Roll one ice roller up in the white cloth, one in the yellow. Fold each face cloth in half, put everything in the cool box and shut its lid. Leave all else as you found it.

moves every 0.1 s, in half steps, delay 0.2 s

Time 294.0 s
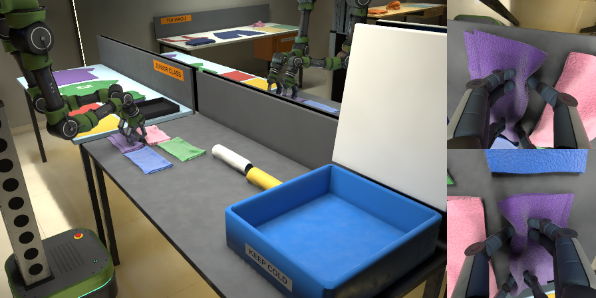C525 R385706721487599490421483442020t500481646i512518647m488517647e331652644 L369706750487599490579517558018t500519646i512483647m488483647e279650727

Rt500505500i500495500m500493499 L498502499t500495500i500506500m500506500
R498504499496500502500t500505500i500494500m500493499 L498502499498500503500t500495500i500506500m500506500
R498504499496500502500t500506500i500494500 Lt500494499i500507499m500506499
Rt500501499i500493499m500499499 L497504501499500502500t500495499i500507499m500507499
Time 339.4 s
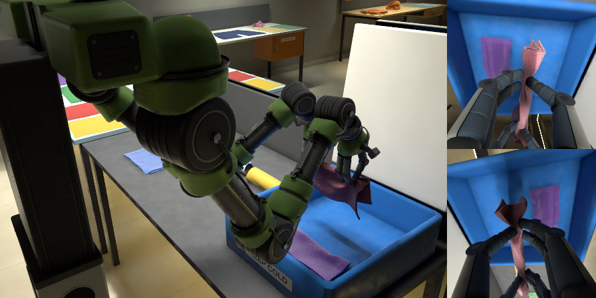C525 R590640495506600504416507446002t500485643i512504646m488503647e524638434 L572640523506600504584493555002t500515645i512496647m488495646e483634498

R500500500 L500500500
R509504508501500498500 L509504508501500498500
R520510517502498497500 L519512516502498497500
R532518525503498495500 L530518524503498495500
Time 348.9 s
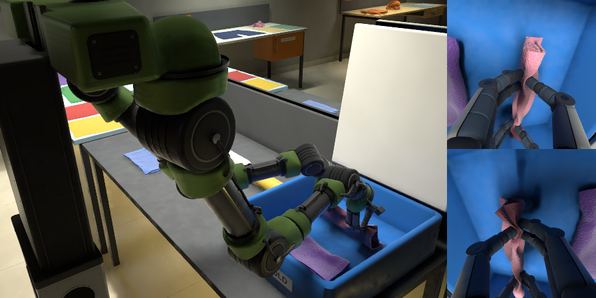C525 R604688506517598512420521443001t500485643i512503646m488503646e520642428 L587687534516598512580480557002t500514645i512496647m488495646e479636499

R482522487496500507500 L482528487497500505500
R483522490495500509500 L484526491495500509500
R484520491492500509500 L486526492492500509500
R488520493491500511500 L488524493491500511500
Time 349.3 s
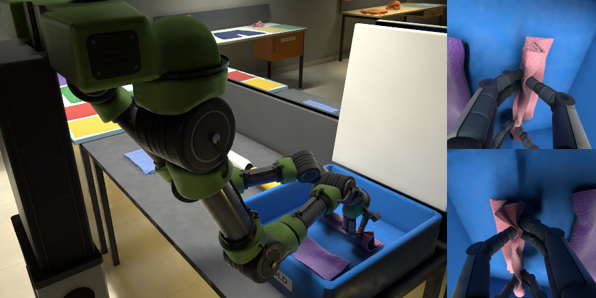C525 R601692504515598511420519443001t500485643i512503646m488503646e518644426 L584692532515598511580481557002t500514645i512496647m488495646e477638498

R490518494491500511500 L490522494491500511500
R492518493490500513500 L491518495491500511500
R494514494491500511500 L493516496491500511500
hold
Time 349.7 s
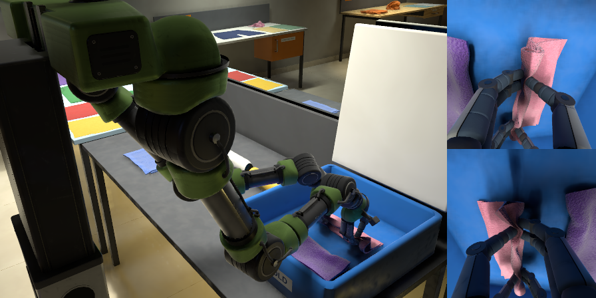C525 R599696503510599507419512442001t500485643i512503646m488503646e519643427 L583696531510599507581488557002t500514645i512496647m488495646e478637499

R498502499 L497504498497500505500
R498500499499500502500
hold
hold
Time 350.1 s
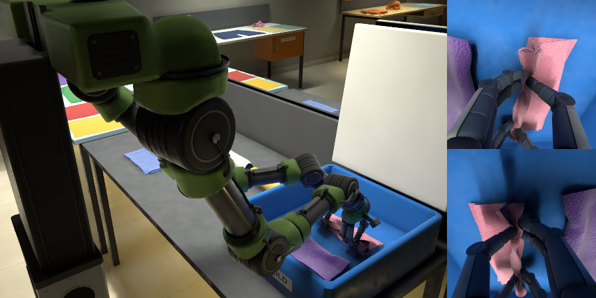C525 R599698502505600503419506442001t500486643i512503646m488503646e521642428 L582698530505600503582494558002t500514645i512496647m488495646e480635500

hold
R499496502499500502500t500517492i500485491m500485491 L499498502499498502500t500479490i500516491m500515492
R501494503498500503500t500505498i500501497m500501497 L501496503498498503500t500493496i500500496m500500497
R500494500496500507500t500489502i500518500m500518500 L499496502494498506500t500510500i500482499m500482500
R497496498495500509500t500483502i500520500m500524500 L497496498493500508500t500517501i500478499m500480500
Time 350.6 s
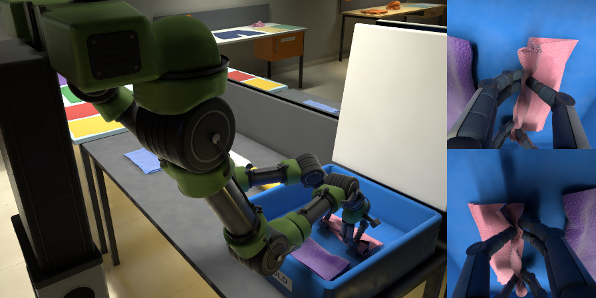C525 R599698502504600503419505442001t500486643i512504646m488503646e521642429 L582698530504600503581495558002t500514645i512495647m488495646e481635500

R495496497491500511500t500481503i500525500m500525500 L493498496491500511500t500519502i500476500m500476501
R491496495490500513500t500489501i500516500m500516500 L491496495490500513500t500512501i500485500m500486500
R491494495489500515500t500497500i500508500m500507500 L491494495489500515500t500504500i500494500m500493500
R490494494489500515500m500501500 L491494495489500515500m500499500
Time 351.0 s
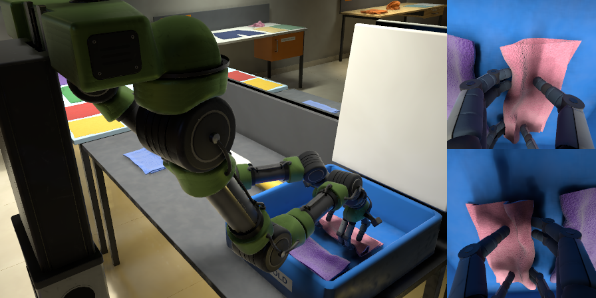C525 R599697502499600500419499442040t500470645i512526646m488527646e523640430 L582698530499600500581501558040t500530645i512473646m488473647e483633501

R490494494489500515500t500501500 L491494495489500515500t500499500
R490496494489500515500i500499500 L490496494489500515500
R492494493489500515500 L490494494488500516500
R491494492488500516500 L489494491488500516500
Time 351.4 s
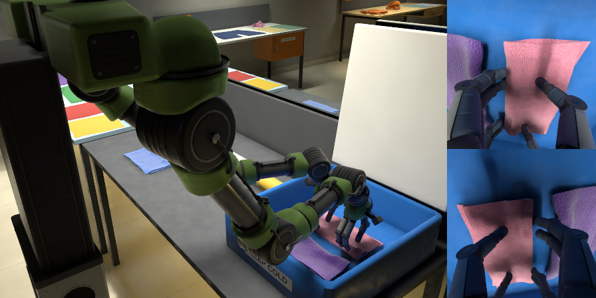C525 R597697501491599494419489442045t500469645i512530646m488530646e526638433 L580697529491599494581511558045t500532645i512470646m488470646e487630502

R491494492488500516500 L491492492488500516500
R490492494489500515500 L489494491489500515500
R488494493490500513500 L488494493490500513500
R488494493493500512500 L488494493491500511500
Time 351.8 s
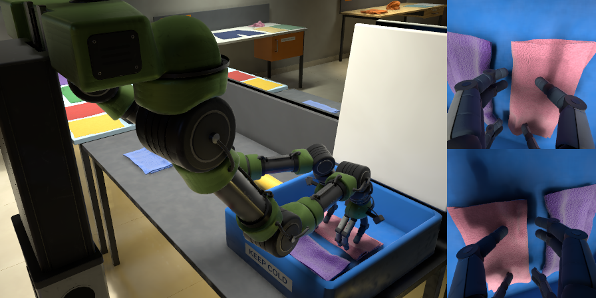C525 R596696500482598487421478443044t500469645i512530646m488530646e529635436 L579697528482598487579522557044t500531645i512470646m488470646e491626504

R490496494495500509500
hold
hold
hold
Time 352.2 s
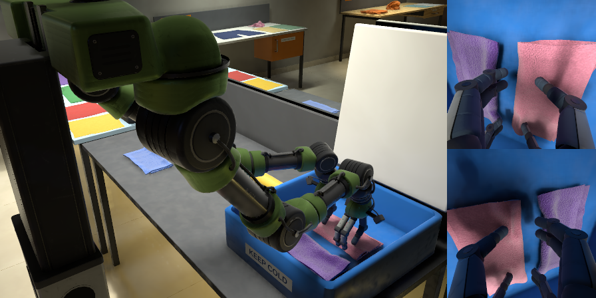C525 R594696499476596484422471444044t500469645i512530646m488530646e531633437 L577696527477596483578529556044t500531645i512470646m488470646e493623505

R495484497501500498500 L492484498501500498500
R493470496503500495500 L489468496504500498500
R487456495504500493500 L485454494506500494500
R482448494505500491500 L481446493507500492500
R476444493505500491500 L475440492508502491500
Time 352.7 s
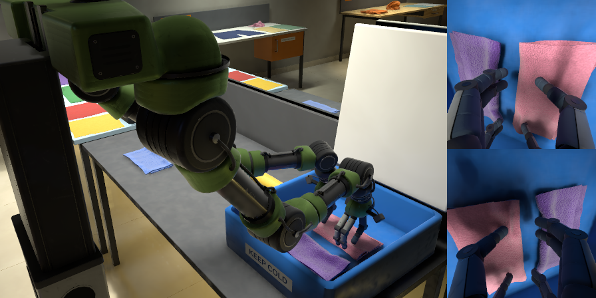C525 R594694499477596484422472444044t500469645i512530646m488530646e531634437 L577694527477596483578528556044t500531645i512470646m488470646e492625505

R474440494506500490500 L470438492508502491500
R469440494506500490500 L466438492508502491500
R465440493508500491500 L461438491508500491500
R460444493508500491500 L456442493508500491500
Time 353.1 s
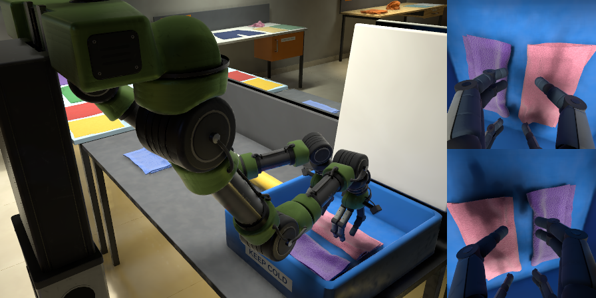C525 R591686498482597487421477444044t500469645i512530646m488530646e526637434 L574686526482598487579522557044t500531645i512470646m488470646e486631502

R457446494508500491500 L451446492506500490500
R452450495506500490500 L447450495506500490500
R447454495506500490500 L443454495506500490500
R444458497506500490500 L439456497508500491500
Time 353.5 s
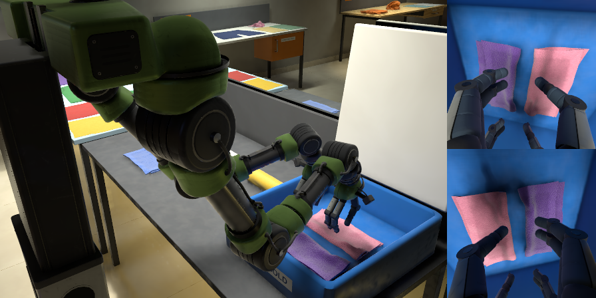C525 R586677497487599491419485443044t500469645i512530646m488530646e521641431 L568676525487599492581515557044t500531645i512470646m488470646e478637500

R438462499508500491500 L434460498507500492500
R434466501507500492500 L431464499507500492500
R434468501507500492500 L430470501507500492500
R436474502504500493500 L432476502506500494500
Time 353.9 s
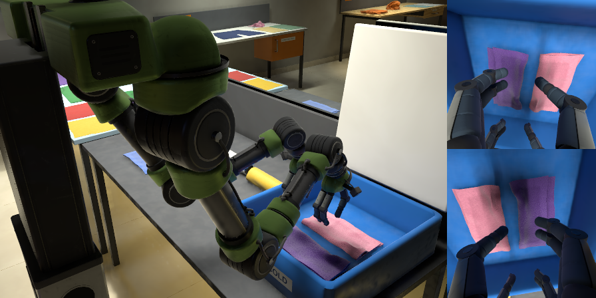C525 R577670497493600495419492442044t500469645i512530646m488530646e515644427 L559669525494600496581508558044t500531645i512470646m488470646e469642498

R438478503504500493500 L434480501506500494500
R442484504503500495500 L441484503
R450488503503500495500 L448488502502500497500
R467492501 L464492502
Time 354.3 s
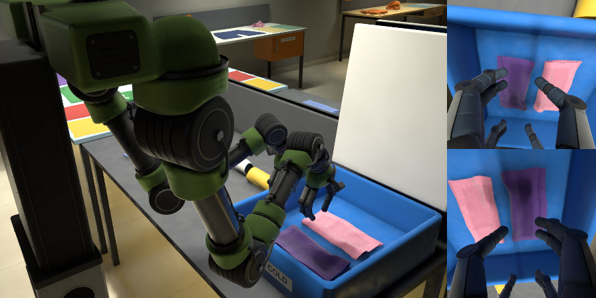C525 R567665497498600498419497442044t500469645i512530646m488530646e509646424 L548665525498600499582503558044t500531645i512470646m488470646e460646496

L479496500501500498500
hold
hold
hold
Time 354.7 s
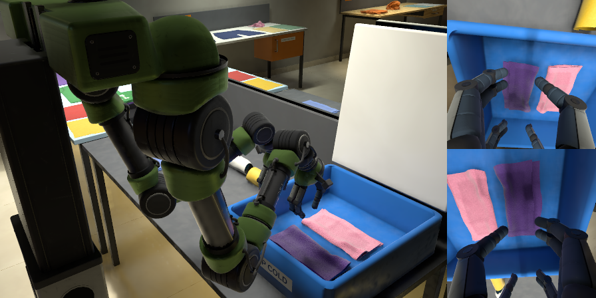C525 R561664498500600500418500442044t500469645i512530646m488530646e506648423 L542664525500600500582500558044t500531645i512470646m488470646e454648495

R497498498
B500503500
B500508500
B500514500
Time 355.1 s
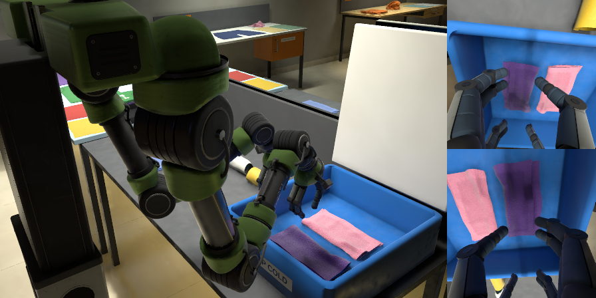C525 R561664498500600500418500442044t500469645i512530646m488530646e506648423 L542664525500600500582500558044t500531645i512470646m488470646e454648495

B500519500
B500525500
B500531501
B500536501
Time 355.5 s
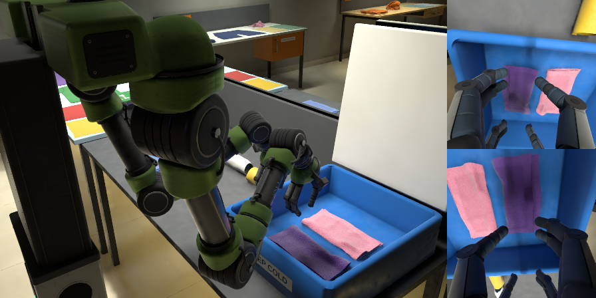C525 R559664502500600500418500442044t500469645i512530646m488530646e503648427 L539664529499600500582500558044t500531645i512470646m488470646e451648499

B500541501
B500546500
B500550500
B500554501
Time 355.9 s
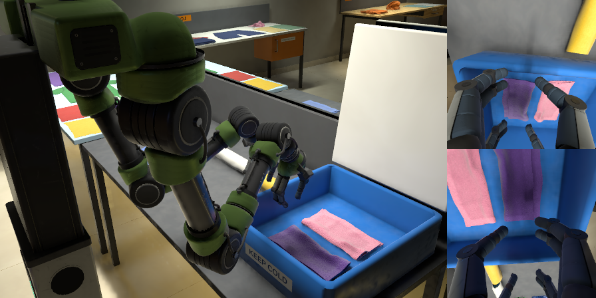C525 R550664514500600500419500442044t500469645i512530646m488530646e495648439 L531664541499600500581500558044t500531645i512470646m488470646e443648511

B499559501
B499563501
B500565500
B500568501
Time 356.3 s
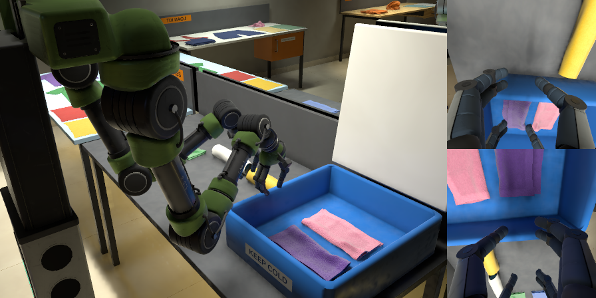C525 R537664532500600500419500442044t500469645i512530646m488530646e482648457 L518664559499600500581500558044t500531645i512470646m488470646e430648529

B500571501
B500573501
B500574501
B499576501
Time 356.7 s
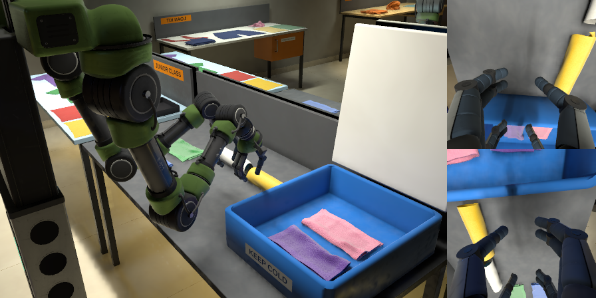C525 R521664555500600500419500442044t500469645i512530646m488530646e466648480 L501664582499600500581500558044t500531645i512470646m488470646e414648552

B499577501
B500577501
B500576501
R500500500 B500576501
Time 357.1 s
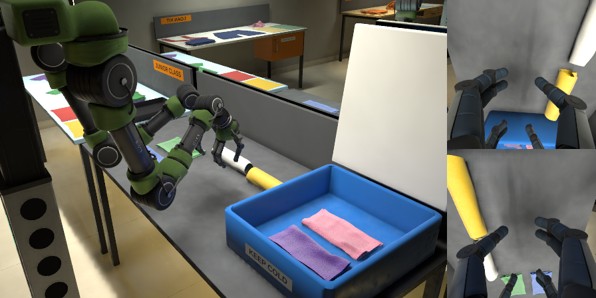C525 R503664581500600500419500441044t500469645i512530646m488530646e448648505 L483664608500600500581500559044t500531645i512470646m488470646e395648577

B500575501
B500573501
B500571501
B500569501
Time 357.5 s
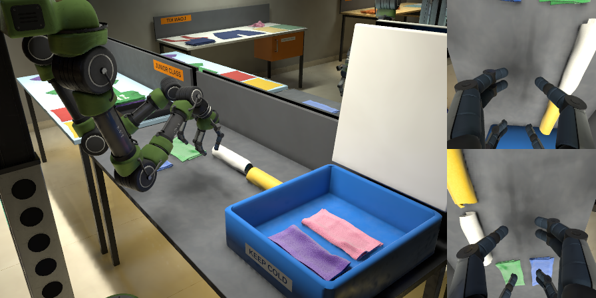C525 R484664607500600500419500441044t500469645i512530646m488530646e430648531 L465664634500600500581500559044t500531645i512470646m488470646e377648603

B500566501
B499563501
B499559500
B500556500
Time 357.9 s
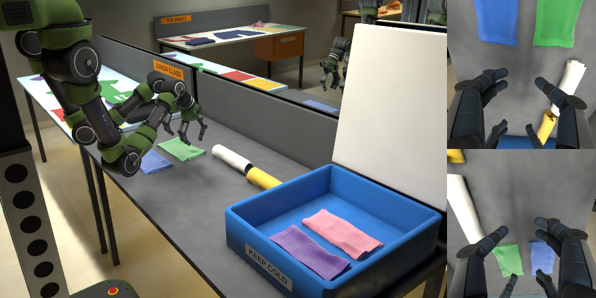C525 R468664631500600499419500441044t500469645i512530646m488530646e414648555 L448664658500600500581500559044t500531645i512470646m488470646e360648626

B500551501
B500547501
B500542501
B500537500
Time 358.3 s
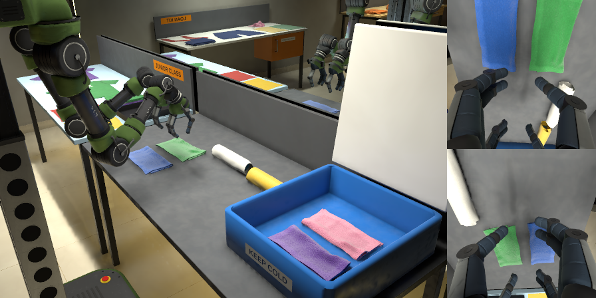C525 R454664650500600499419500441044t500469645i512530646m488530646e400648574 L434664677500600500581500559044t500531645i512470646m488470646e347648645

B500532500
B500526500
B500521500
B500515500
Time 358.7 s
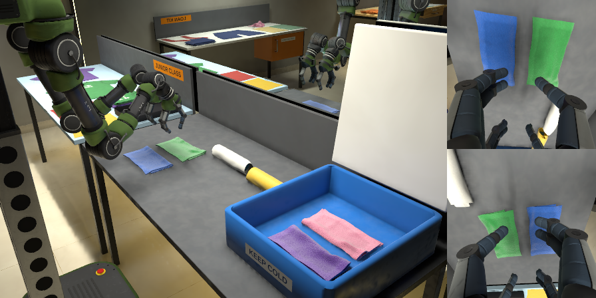C525 R444664663500600499419500441044t500469645i512530646m488530646e391648587 L424664690500600500581500559044t500531645i512470646m488470646e337648658

B500510500
hold
hold
hold
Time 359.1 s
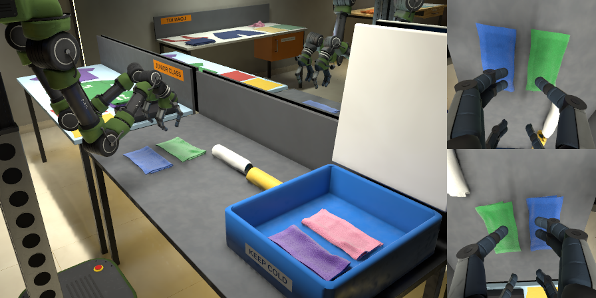C525 R440664669500600499419500441044t500469645i512530646m488530646e387648592 L420664696500600500581500559044t500531645i512470646m488470646e333648664

hold
hold
hold
R490508501499500502500 L490508501499500502500i500499500
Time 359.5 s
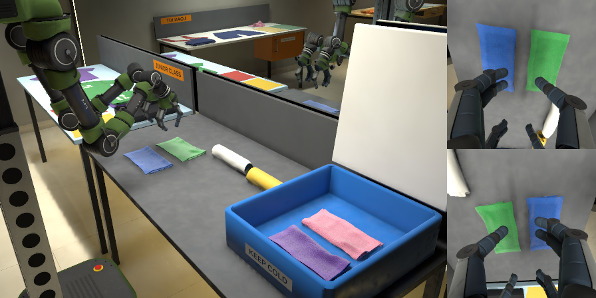C525 R441664668500600500419500441044t500469645i512530646m488530646e387648592 L421664695500600500581500559044t500531645i512470646m488470646e333648664

R484518500498500503500t500504499i500497500m500497500 L484518500498500503500t500496499i500502500m500503499
R475530499497500505500t500502500i500498500 L477530500497500505500t500498500m500502500
R471536499496500507500t500504499i500497500 L472536500494500506500t500495499i500503500m500504499
R468542499496502507500t500499500i500501500m500501500 L469542500494500506500t500500501i500501501m500501501
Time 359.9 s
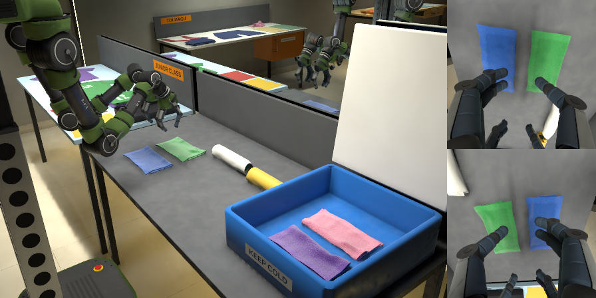C525 R440665669499600499420499441043t500470645i512529646m488530646e386648592 L420665696499600500581501559044t500531645i512470646m488470646e332649664

R468546499496502507500t500500501i500500501m500500501 L468548502493502508500t500496500i500503500m500503500
R467552501494502506500 L468554502495502509500t500501501i500500501m500500501
R468556499493500508500m500499500 L469556500496500507500t500501500
R469558500496500507500 L471560499496500507500i500499500m500499500
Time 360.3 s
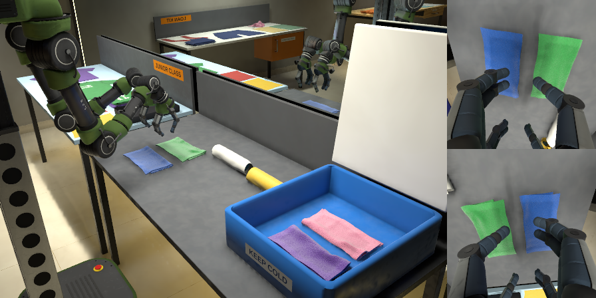C525 R435671669496600497419495441040t500471645i512528646m488528646e385648590 L415671696495600497581506559038t500528645i512472647m488473646e328650663

R471560499496500507500 L472560500495500504500
R475562499497500505500 L476564502495500504500
R478564498497500505500i500500499 L478564501497500505500
R482564499 L484564500
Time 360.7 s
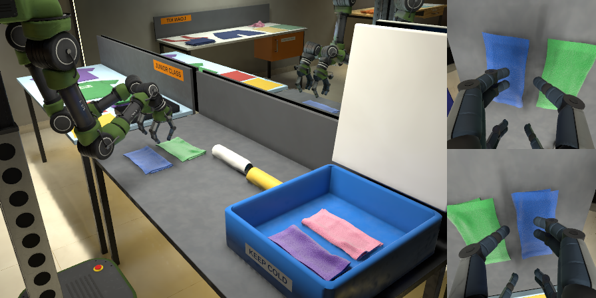C525 R430681669492599494419490442039t500471646i512528647m488527647e383649589 L411681696491599494580511558039t500529645i512472647m488473647e324651662

R487562499 L487562499498500503500
R491558499499500502500 L492560498
R497556498 L496556500
R498554499 L497554498
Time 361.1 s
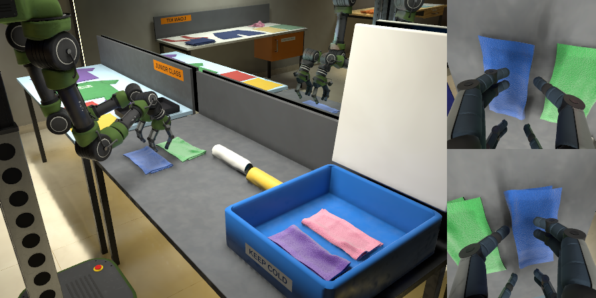C525 R427691669489599492420487442039t500471646i512528646m488527646e381650587 L408691696489599492580514558039t500529645i512472647m488473646e320651661

R498550499 L498550499
R498546499 L498544499
R498538499 L498538499
R499526497
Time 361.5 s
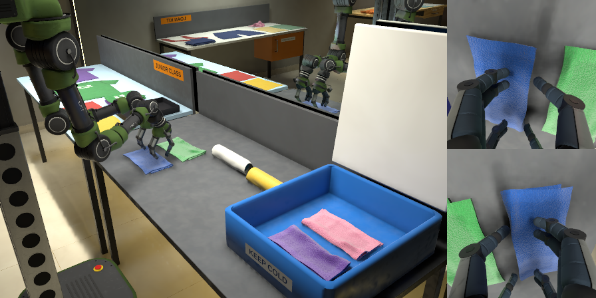C525 R427700669489599491420486442039t500471646i512528646m488527646e381650586 L407700696488599492580514558039t500529645i512472647m488473646e319652661

L498512499
hold
L499500497
hold
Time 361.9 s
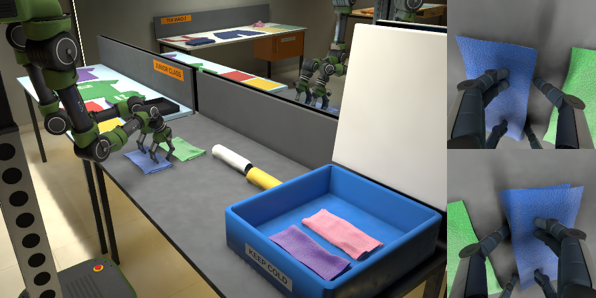C525 R427705669489599491420486442039t500471646i512528646m488527646e381650586 L407705696489599492580514558039t500529645i512472647m488473646e318652661

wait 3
L501498498
hold
hold
R498500499
R498502499 L498502499
R497504498 L498504499
R497506498 L498506499
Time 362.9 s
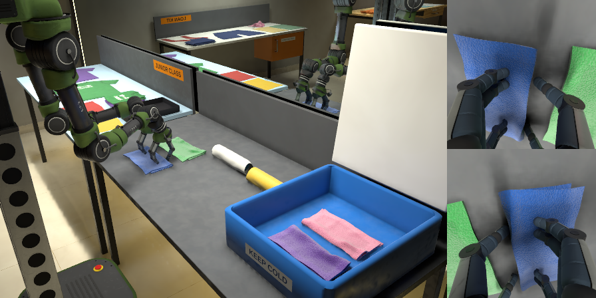C525 R427705669489599492420486442039t500471646i512528646m488527646e381650585 L408705696489599492580514558039t500529645i512472647m488473646e319652661

R497508498 L498506499
Rt500499499 L498506499
hold
hold
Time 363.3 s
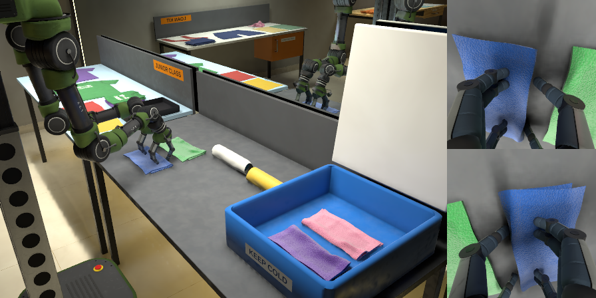C525 R427706669489599492420487442039t500472646i512528646m488527646e381650585 L408706696489599492580514558039t500528645i512472647m488472646e319652661

Lt500501501
Rt500499501i500500501 Lt500502501
Rm500501500 Li500501500
hold
Rt500502501i500496500m500496500 Lt500497501i500504500m500504500
R497504498t500504501i500494500 Lt500496500i500505500m500505500
R497504498498500503500 L497504498498500503500t500496500i500505500
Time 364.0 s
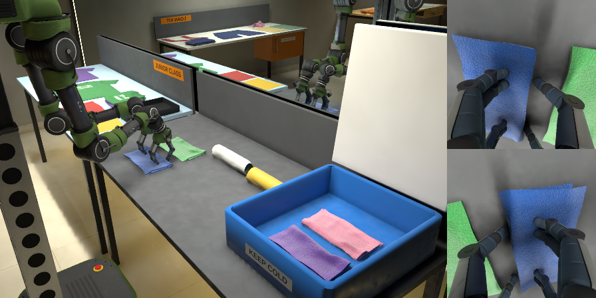C525 R427706669490599492420487442039t500472645i512528647m488528646e381650585 L408706696489599492580513558038t500528645i512472647m488472646e319652661

R498504496497500505500t500505500i500494500m500495500 L497504498497500505500t500495500i500505500m500505500
Rt500505500i500494500 Lt500495500i500505500m500505500
R498504496497500505500t500505500i500494500m500496500 L497504498497502505500i500505500m500505500
R499504497497500505500t500505500i500494499m500495500 Lt500496500i500505500m500505500
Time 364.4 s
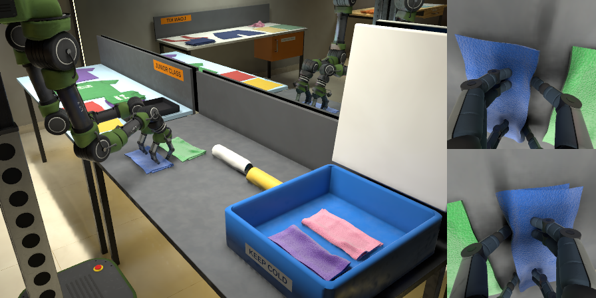C525 R427706669488599492420486442030t500476646i512522647m488523646e381650586 L408706696488599491580515558029t500523645i512477647m488477647e319652661

Rt500505500i500494499 L497504498497500505500t500496500i500505500m500505500
R498504499497500505500t500505500i500494499m500495500 Lt500496500i500505500m500505500
Rt500505500i500495500m500495500 L498504499497500505500t500496500i500505500m500505500
R498502499498500503500t500505500i500495500m500495500 Lt500496501i500506500m500506500
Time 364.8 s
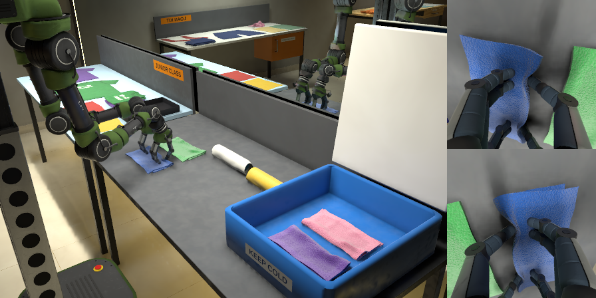C525 R427706669486599490420483442020t500481645i512517647m488519647e381650587 L408706696486599490580517558020t500518645i512481647m488482647e320651661

R499504497498500503500t500505500i500495500m500495500 L498502499498500503500t500496500i500506499m500506499
R499504497498502503500t500505500i500494500m500494500 L498504499498500503500t500495500i500507499m500507499
R499504497497502505500t500506499i500493499 L498504499498500503500t500494499i500507499m500507499
Rt500501500i500492499m500493500 L498504499498500503500t500494500
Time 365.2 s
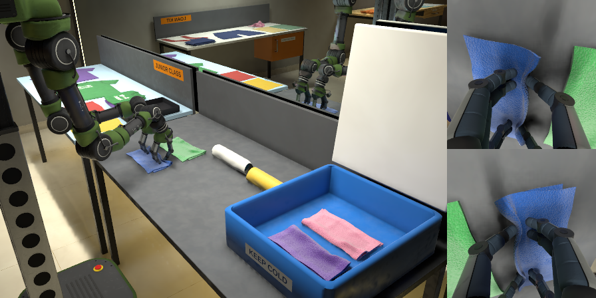C525 R427706669484598489421481442014t500485646i512515648m488516647e382649587 L408706696484598489580519557013t500515646i512485647m488485647e321651662

Rt500501499i500497498m500493499 L498504499498500503500t500494500i500506500m500506500
Rm500492499 Lt500499499i500507499m500507499
Rt500502499i500497499m500497499 Li500508499m500508499
Rt500511496i500489497m500491496 Lt500492497i500507497m500507497
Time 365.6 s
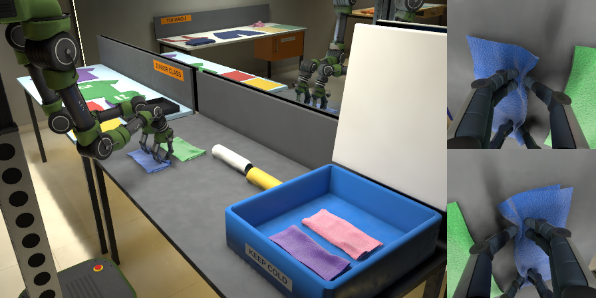C525 R426706669482598488421479443010t500485646i512513647m488512648e383649588 L408706696483598488579521557007t500512647i512487648m488488648e322651662

Rt500520490i500482493m500484492 Lt500481493i500514494m500514494
Rt500526486i500478490m500479490 Lt500473487i500520490m500520490
R500502500 Lt500473485i500521489m500521489
hold
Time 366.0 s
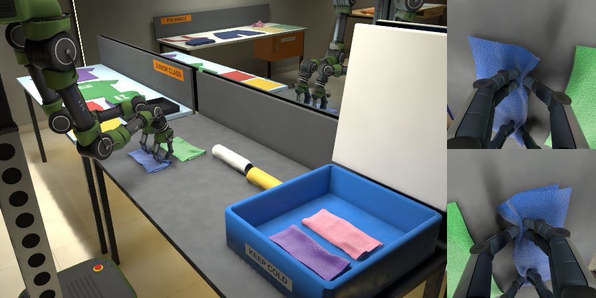C525 R426706669482598488421479443004t500488644i512509647m488509646e383649589 L408706696482598488579522557004t500511646i512489647m488490648e323651662

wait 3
R499492497 L498492499
R499480497499498497500 L497480498501500498500
R499468495 L497468498502500497500
R499458495500498496500 L496458495
R497450493502500497500t500522488 L494450494502498497500
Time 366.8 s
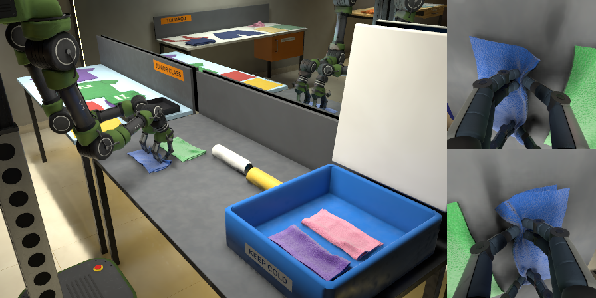C525 R426705669482598488421479443002t500489644i512508646m488509646e383649589 L408705696482598488579522557002t500509645i512490647m488490647e323651662

R496446491503500495500 L494446491503498495500
R496442491503500495500 L495444490
R497440489503500495500 L496440488503500495500
R497436486503500495500 L497438486503500495500
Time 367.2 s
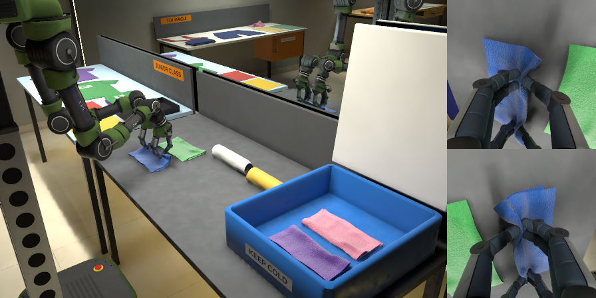C525 R426698668485598489421481442002t500489644i512508646m488508646e382649588 L407698695484598489580519557002t500509645i512490647m488490647e321651662

R498434485504500493500 L496434484504500493500
R496432479504500493500 L495432481505500491500
R497432477505500491500 L496430479507500492500
R498430476504500493500 L497430477506500494500
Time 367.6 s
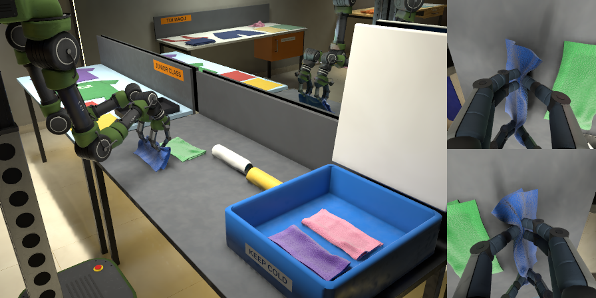C525 R426688666488599491420485442002t500489644i512508646m488508646e381650586 L407688693488599490580516558002t500509645i512490647m488490647e320651661

R500430477504500493500 L498430476506500494500
R503428476504500493500 L500430477504500493500
R505428477504500493500 L501430475504500493500
R506428475503500495500 L504430474503500495500
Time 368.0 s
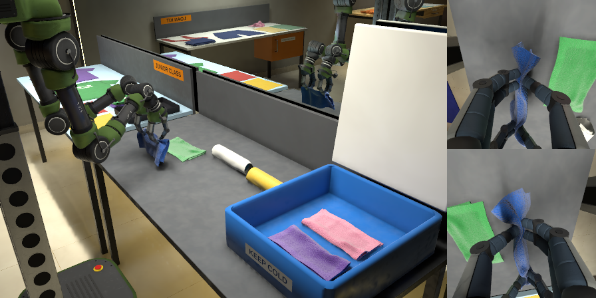C525 R426677663492599493419489442002t500489644i512508646m488508646e380650584 L407677690492599494581510558002t500510645i512490647m488490647e320651660

R507430474503500495500 L505430473503500495500
R508432472503500495500 L508430472503500495500
R510434471503500495500 L508432472
R510434471 L510434471504500498500
